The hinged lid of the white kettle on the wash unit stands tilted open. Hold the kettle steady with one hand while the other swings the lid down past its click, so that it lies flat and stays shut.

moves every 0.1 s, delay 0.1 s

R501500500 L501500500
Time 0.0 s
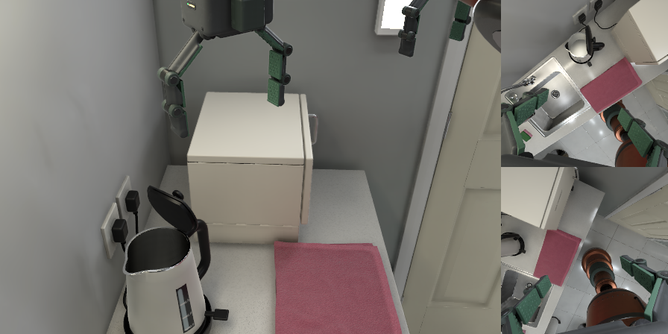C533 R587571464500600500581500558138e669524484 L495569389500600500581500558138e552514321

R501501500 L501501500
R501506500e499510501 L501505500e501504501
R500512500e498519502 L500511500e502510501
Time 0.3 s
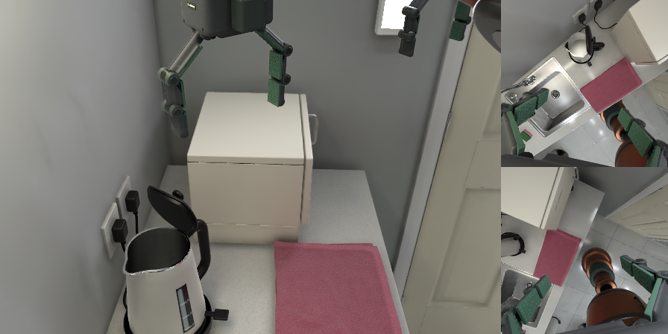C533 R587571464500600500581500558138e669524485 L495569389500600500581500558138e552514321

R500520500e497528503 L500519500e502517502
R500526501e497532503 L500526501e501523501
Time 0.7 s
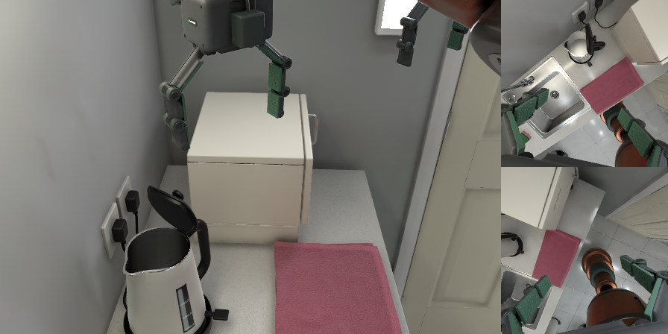C533 R587578464500600500581500558138e668534486 L495576389500600500581500558138e552521321

R501531500e498534504 L501531500e499527499
R501527500e498530503 L501527500e499526500
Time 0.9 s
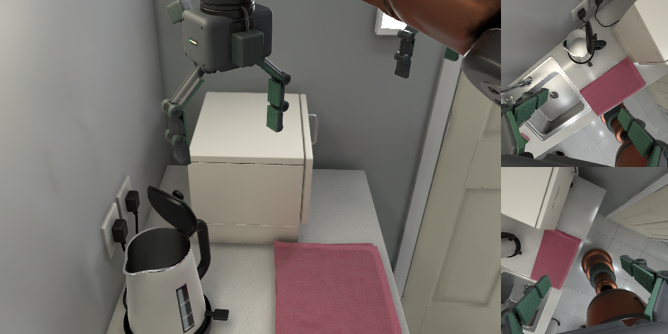C533 R587584464500600500581500558138e668541487 L495582389500600500581500558138e552526321

R500525500e498529502 L501525500e499526500
R500526500e498529502 L500526500e499527500
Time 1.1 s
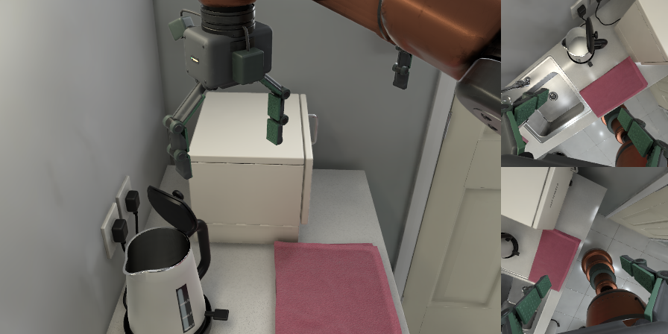C533 R587589464500600500581500558138e668545487 L495587389500600500581500558138e552530321

R500528500e498531503 L500527500e499528500
R501528500e498531503 L500528500e499528500
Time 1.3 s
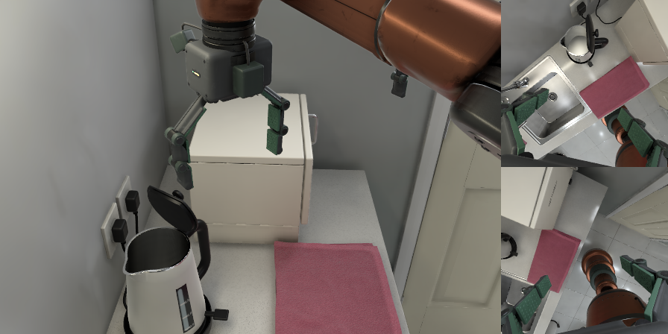C533 R587593464500600500581500558138e667551488 L495591389500600500581500558138e552535321

R501528501e498531503 L501527500e499529500
R501527500e498531503 L501527500e498529500
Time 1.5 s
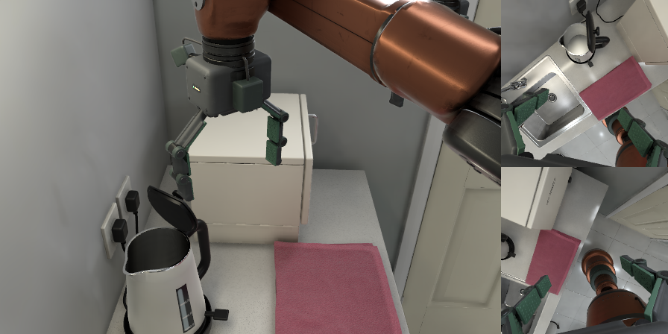C533 R587597464500600500581500558138e667553488 L495595389500600500581500558138e552537320

R501527500e498531504 L501527500e498530500
R500528500e497531504 L500528500e498530500
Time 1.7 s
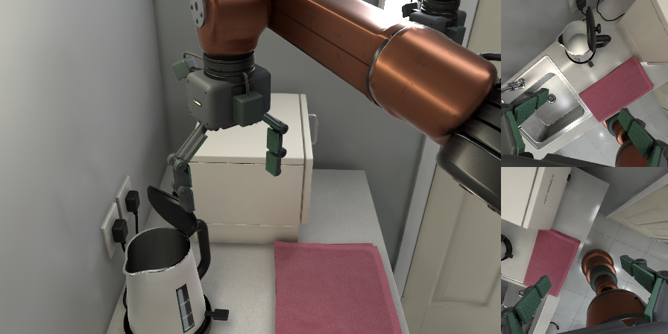C533 R587603464500600500581500558138e667561489 L495601389500600500581500558138e551544320

R500529500e497532504 L500529500e497530499
R500528500e497531504 L501528500e497529499
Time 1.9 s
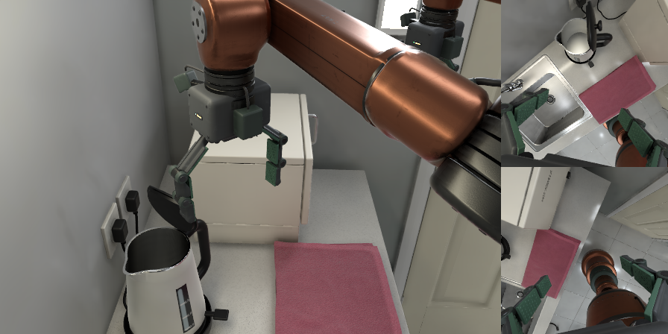C533 R587608464500600500581500558138e666566489 L495605389500600500581500558138e551550320

R501526500e497530504 L501526500e497529499
R501523500e497529504 L501523500e498529499
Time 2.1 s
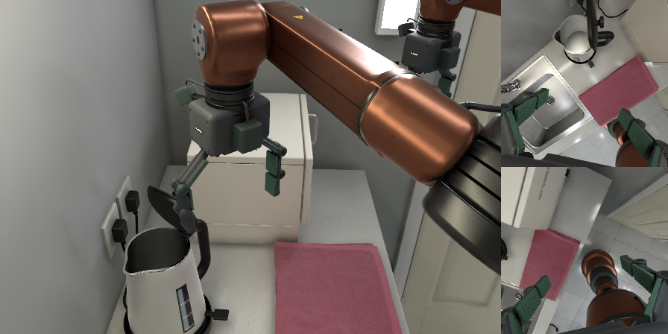C533 R587612464500600500581500558138e666572490 L495610389500600500581500558138e551554320

R501518500e497527503 L501519500e498527500
R501512499e497520502 L501512500e499519500
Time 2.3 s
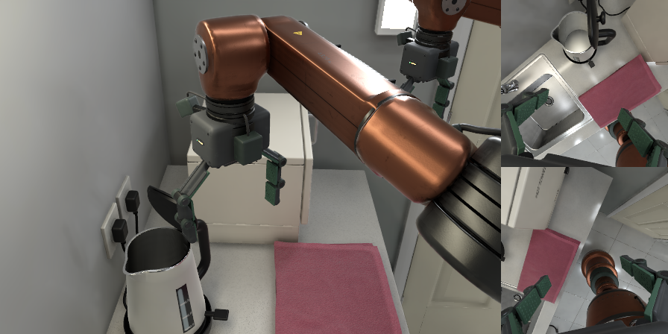C533 R587616464500600500581500558138e665576491 L495614389500600500581500558138e550559319

R501506499
hold
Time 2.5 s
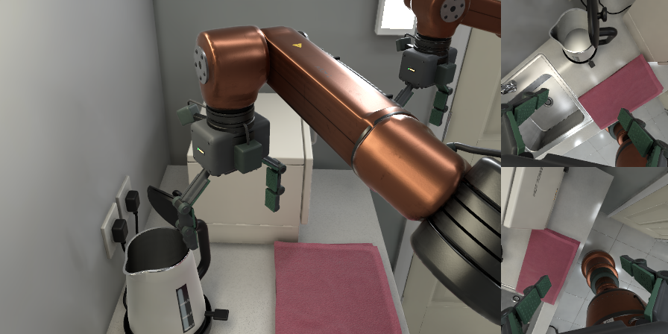C533 R587618464500600500581500558138e665578491 L495616389500600500581500558138e550561319

hold
hold
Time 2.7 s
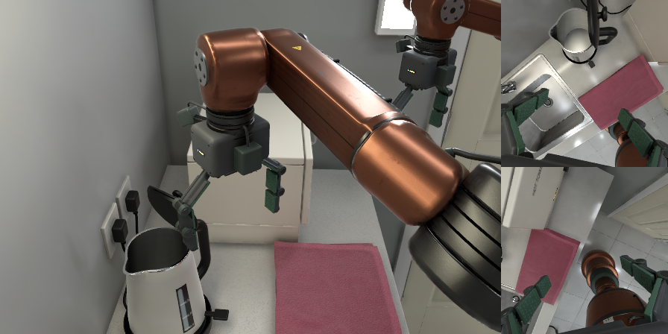C533 R587618464500600500581500558138e665579491 L495616389500600500581500558138e550562319

hold
hold
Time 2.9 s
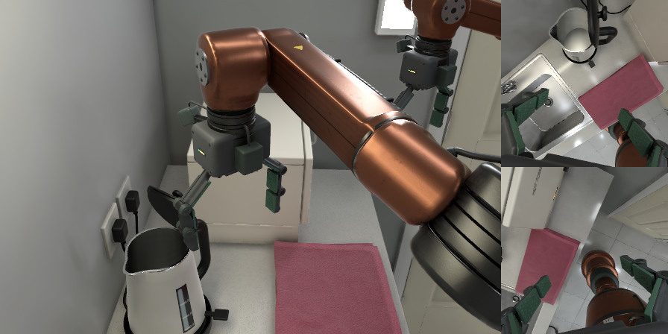C533 R587618464500600500581500558138e665579491 L495616389500600500581500558138e550562320

R497502497501499501460 L500499501500502500460
R492504493502498503460e499494496 L499498503499504501460
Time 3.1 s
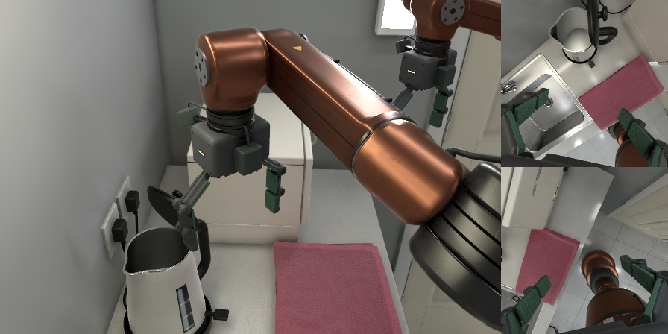C533 R587619464500600500581500558138e665579491 L495616389500600500581500558138e550562320

R483508487504495507460e496491493 L497496508498507502460
R474512481505493510460e493492491 L495494513497510503460
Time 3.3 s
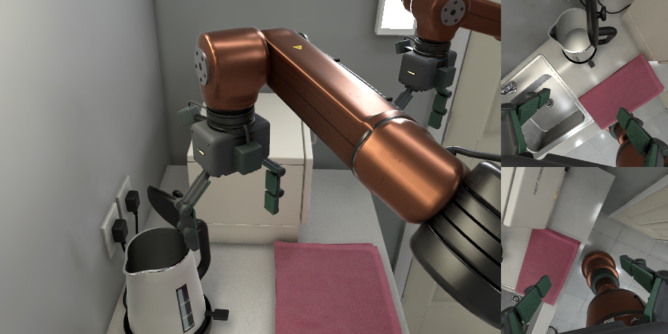C533 R585619462498600501581501559131e664578490 L495616390499600499583501556126e550561321

R464517476507491513460 L493490518496514503460
R457520473508489515460 L492489521495516504460
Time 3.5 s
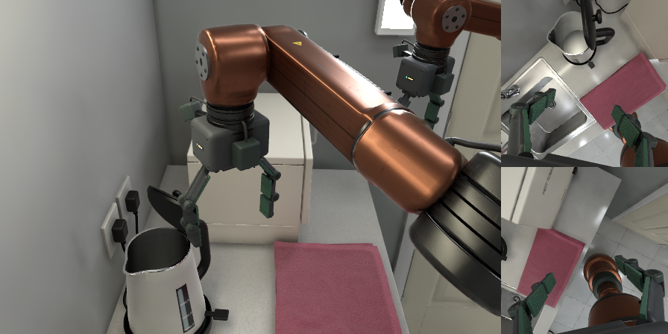C533 R582621460494600504579502562119e664577489 L494615391498600498585503552113e551560323

R453522472509488516460 L491488524495518504460
R450522473510488517460 L491488524495518505460e501493531
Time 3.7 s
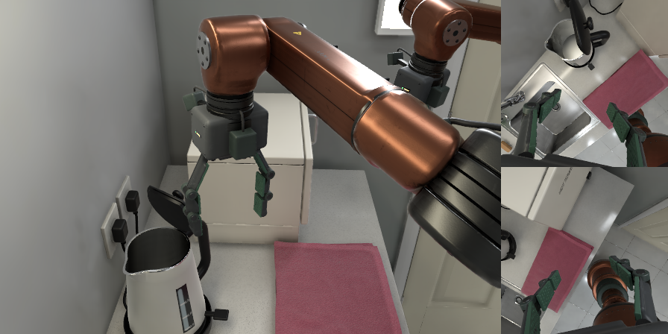C533 R573625455484598509573506568096e659578486 L492613396495600495590506542090e552556332

R449522474510488517460 L491488525495519505460e499498529
R448522475510488517468 L492488525495519505467e498500528
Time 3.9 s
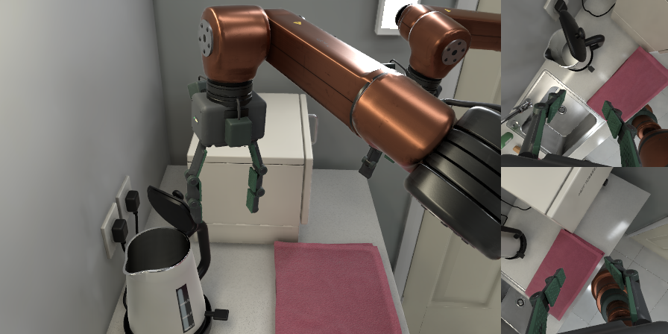C533 R564629450474596513568508573078e656579483 L491611400492599493594510532072e552556337

R448522477509487517500 L491489525495518504500e498501529
R447522479509487517500 L491490526495518504500e497503527
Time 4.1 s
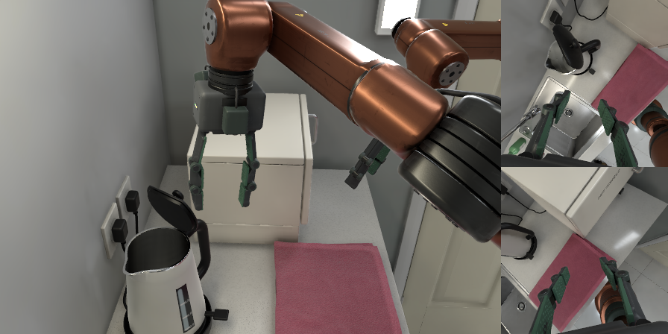C533 R558632447467593516563509577064e654580482 L490609403489599491596513523058e552556339

R447522481509487518500 L491491526495518504500e498503526
R446521482509488518500 L492492525495519505500e498504523
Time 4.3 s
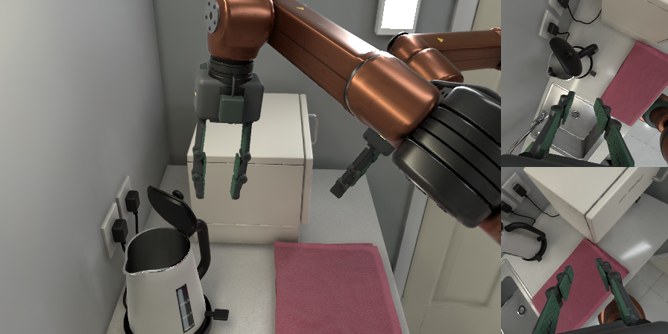C533 R546636443455587518555511583050e648583478 L488607408485598489598516510043e551556347

R447521484509488518500 L491493524495519505500e498505522
R447521486510488517500 L491495522495518505500e495509518
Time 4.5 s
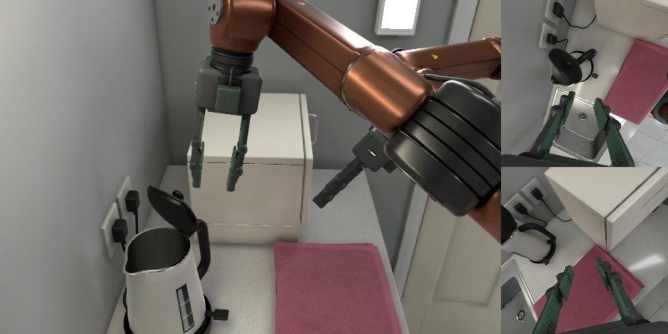C533 R540639441447583519549511586050e647584476 L487606412483598488598518502043e551557349

R447520488510488517500 L490498522495518504500e492514516
R447520490510488517500 L490500521496518504500e488518512
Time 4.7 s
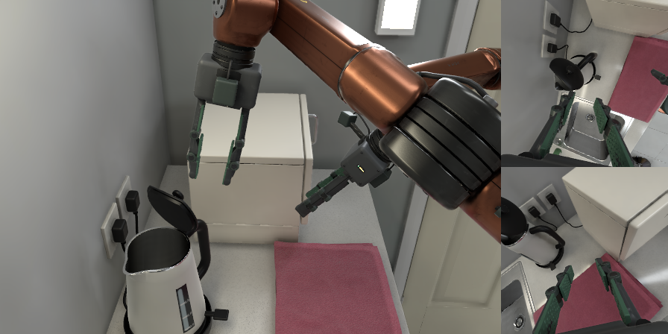C533 R528643438436575520540510591050e642589472 L485605416478597487597521488043e550559354

R448520492510487518500 L490503520495519504500e487520510
R449520494510487518500 L490505518495518505500e487520508
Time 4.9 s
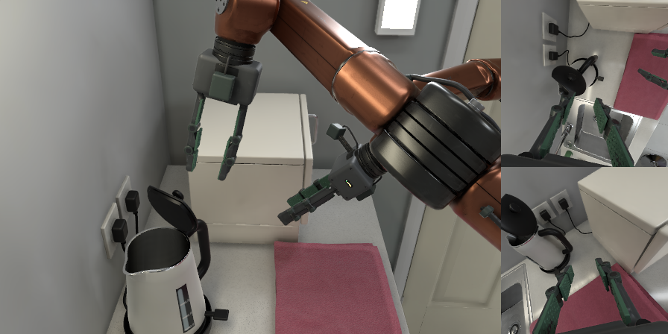C533 R519647436428567519533508594050e639593469 L483605420474596487595522477043e548562356

R450519495509487518500 L490508517495518505500e489518506
R452518497509488517500 L490511515495518505500e492514504
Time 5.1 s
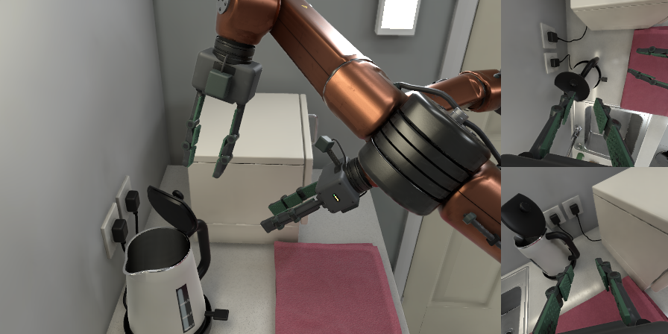C533 R513649436422561518527506596050e638595468 L482606422472595487592523469043e547564357

R456516499509489516500 L490513512496517504500
R462514501508490514500 L491514510496515503500
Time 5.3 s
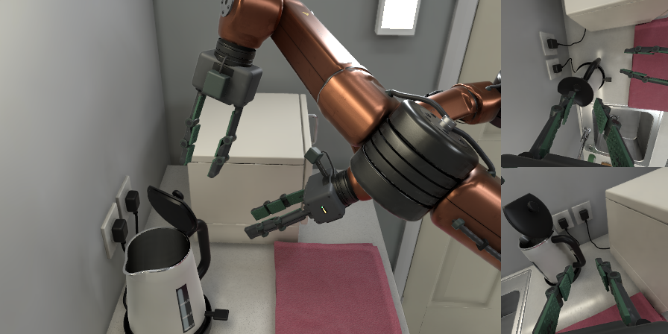C533 R504652435416552515519503598050e635600465 L480608425467594487587525458043e545567358

R472510501506492511500 L494512507497512503500e499500498
R481507502504495508500 L496508505498508502500e502497498
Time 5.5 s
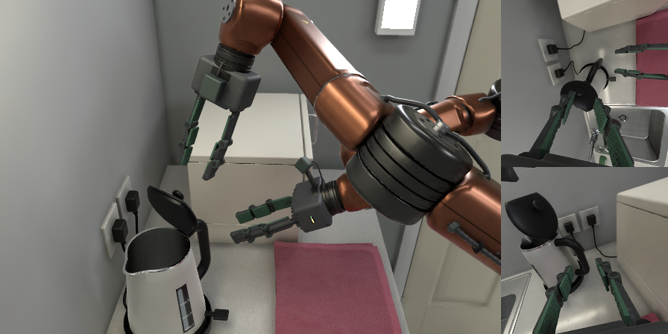C533 R496656435410543511512499599050e632606462 L478611427464593489582525448043e544568358

L498504502
hold
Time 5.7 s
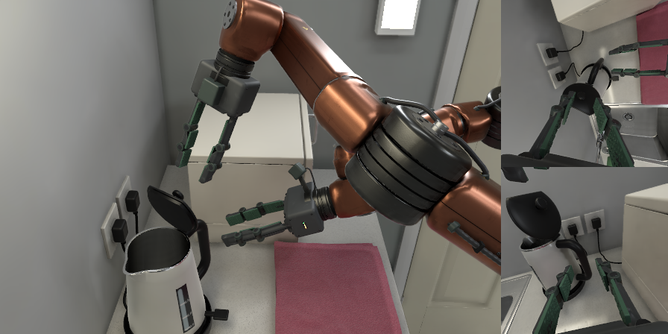C533 R493657435408539510509497600050e631608460 L477612428462592489579526444043e545567358

L501501500500501500500
L501500500
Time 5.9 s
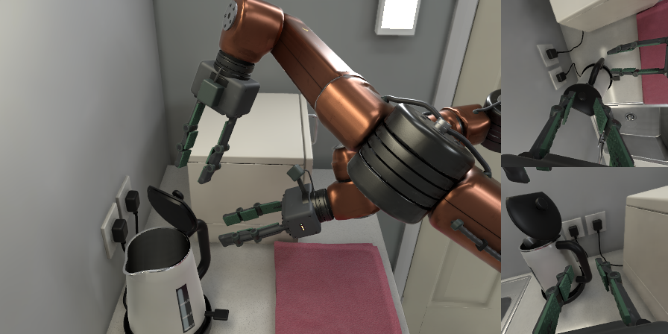C533 R492657435408538510509497600050e631608460 L477612428462592489579526444043e545567358

hold
hold
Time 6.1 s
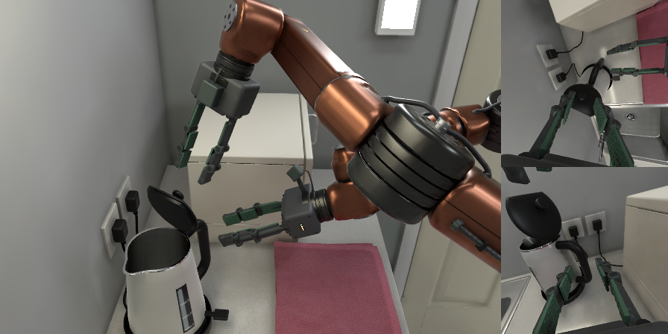C533 R492657435408538510509497600050e631608460 L477613428462592489578526443043e545567358

hold
hold
L501499500
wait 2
R497502500 L499501498
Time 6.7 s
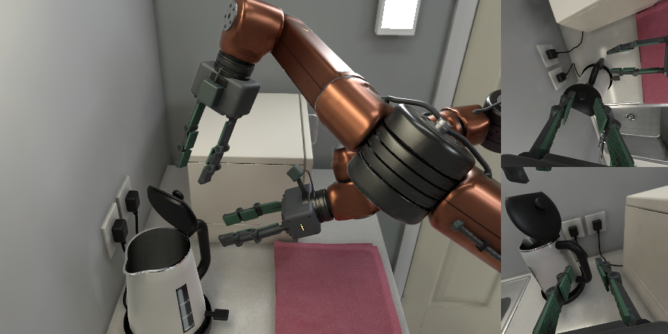C533 R492657435408538510509497600050e631608460 L477612428462592489578526443043e545567358

R492505499 L496504496
R485509499 L492510494
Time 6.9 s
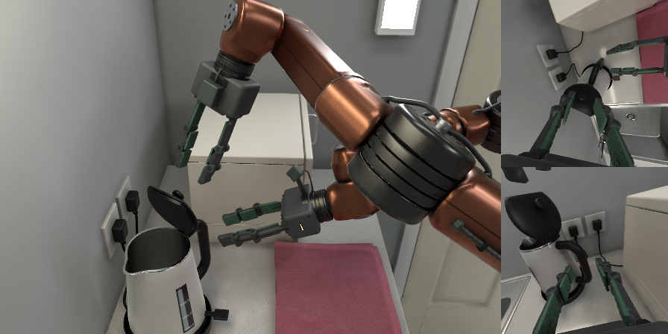C533 R492657435408538510509497600050e631609460 L477613428462592489578526443043e545567357

R480510500 L490516494
R477511501 L489519494
